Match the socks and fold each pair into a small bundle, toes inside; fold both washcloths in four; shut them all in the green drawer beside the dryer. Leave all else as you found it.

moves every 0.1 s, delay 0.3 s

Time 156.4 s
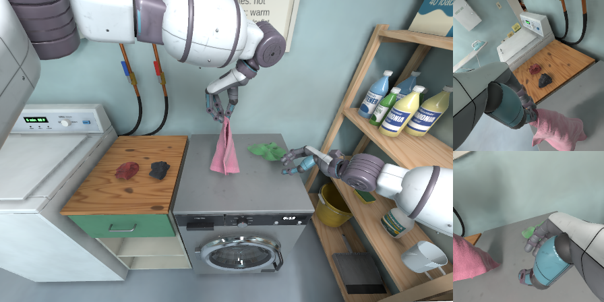C540 R556626374425564518523500597040t521528653i530588654m505588654e662572251 L494579387500600500600500490000t522456654i530439654m506439653e426501328 E500540

R475487477500513500500
R470485474500516500500
R466485473501518501500
R465487475501519501500
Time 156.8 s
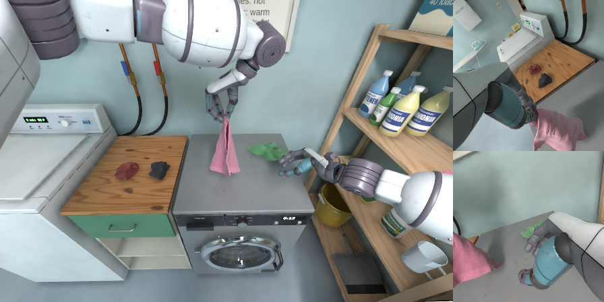C540 R551623369428564525533500594040t521528653i530588654m505588654e662574249 L494579387500600500600500490000t522456654i530439654m506439653e426501327 E500540

R464489478501519501500
R463491482500519500500e464551537
R462493486500519500500e454555543
R461496490500519500500e443557547
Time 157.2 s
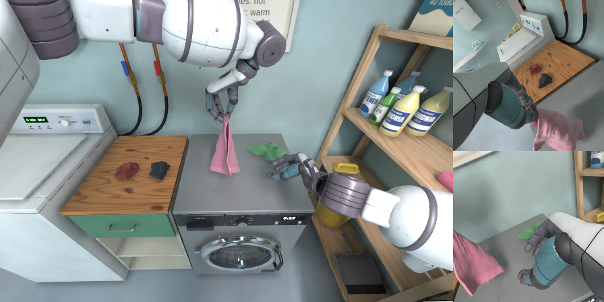C540 R539617360435562543555500583040t521528653i530588654m505588654e658584252 L494579387500600500600500491000t522456654i530439654m506439653e426501328 E500540

R460499492501519500500e434558546
R460500495501519500500e427554546
R462501496501518500500e426545542
R469501498501514500500e440531532
